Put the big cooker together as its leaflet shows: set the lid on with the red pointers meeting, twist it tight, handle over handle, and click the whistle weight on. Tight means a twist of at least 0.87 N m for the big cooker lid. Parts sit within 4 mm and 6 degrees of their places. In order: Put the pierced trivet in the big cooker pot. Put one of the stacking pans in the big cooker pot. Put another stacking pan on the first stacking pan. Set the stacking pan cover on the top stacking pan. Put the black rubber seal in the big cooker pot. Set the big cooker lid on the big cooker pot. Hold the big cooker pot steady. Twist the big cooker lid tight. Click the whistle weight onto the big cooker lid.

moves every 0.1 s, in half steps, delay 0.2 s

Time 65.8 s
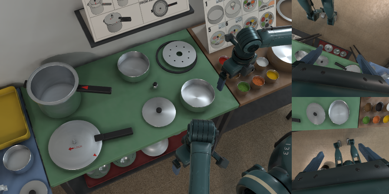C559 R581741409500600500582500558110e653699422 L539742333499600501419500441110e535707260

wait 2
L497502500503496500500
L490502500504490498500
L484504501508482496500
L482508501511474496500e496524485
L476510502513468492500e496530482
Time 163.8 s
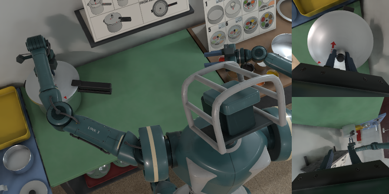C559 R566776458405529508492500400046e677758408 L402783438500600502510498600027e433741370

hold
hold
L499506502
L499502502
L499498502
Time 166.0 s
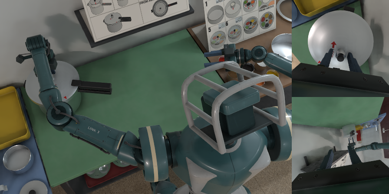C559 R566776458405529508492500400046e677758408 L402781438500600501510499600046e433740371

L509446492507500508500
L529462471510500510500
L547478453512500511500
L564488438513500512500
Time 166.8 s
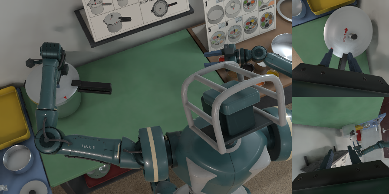C559 R566776458405529508492500400046e677759408 L417769424486598515511487599046e427741348

L531500471504500505500
L514502488502500501500
hold
hold
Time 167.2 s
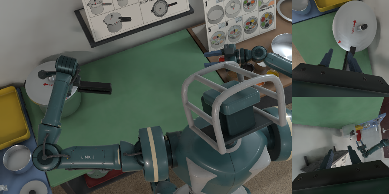C559 R566776458405529508492500400046e677759408 L427768415480596520512482598046e427744335

L500500500
hold
hold
hold
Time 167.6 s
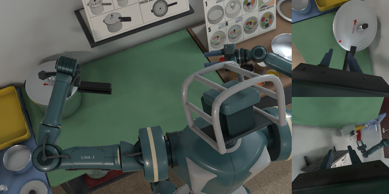C559 R566776458405529508492500400046e677759408 L427768415480596520512482598046e427744335

hold
hold
hold
hold
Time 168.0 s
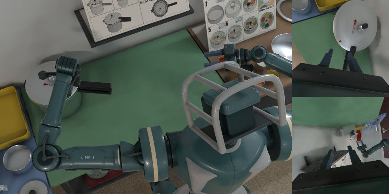C559 R566776458405529508492500400046e677758408 L427768415480596520512482598046e427744335

done
